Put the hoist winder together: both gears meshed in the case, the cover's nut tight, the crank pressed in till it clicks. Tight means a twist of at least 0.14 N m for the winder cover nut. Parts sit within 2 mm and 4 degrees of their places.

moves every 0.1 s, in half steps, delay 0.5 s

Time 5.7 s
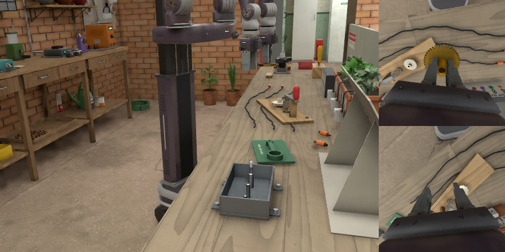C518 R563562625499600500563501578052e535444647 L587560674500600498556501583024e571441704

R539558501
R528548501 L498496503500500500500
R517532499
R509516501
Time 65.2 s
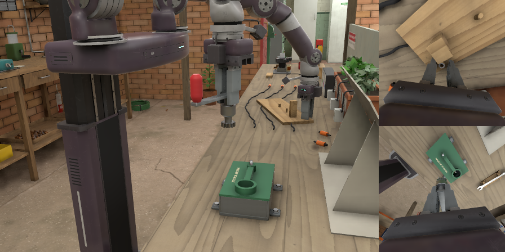C518 R519548433500600500571500430017e487431449 L609603580500600500562500579028e560497571

R485496490500506500500 L499486499
R472496479499512501500 L497468500
R456498468499518501500 L497444500
R443498457499524501500 L496422498500498500500
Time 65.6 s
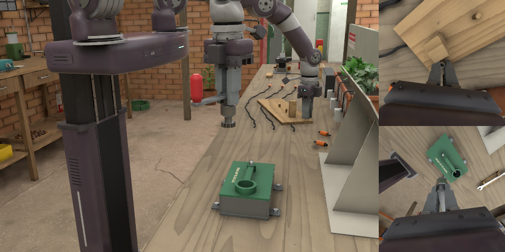C518 R519548433500600500571500430017e487431449 L608603580500600500562500579012e560497571

R435496451499528501500 L493406493500496500500
R431496447499528501500 L488398484500488500500
R431498447499530501500 L480400472500480503500
R435498448499530501500 L473412460500472503500
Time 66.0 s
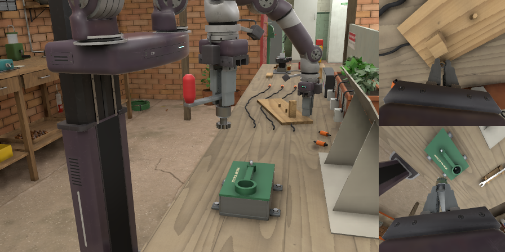C518 R515548430500600500566500425017e486431448 L609598580500600500562500579012e560494571

R441498454499526501500 L463426447499464501500
R452496463499520501500 L454444433499460501500
R465496475499514501500 L446468422499460501500
R479498487499508501500 L442486415499460501500
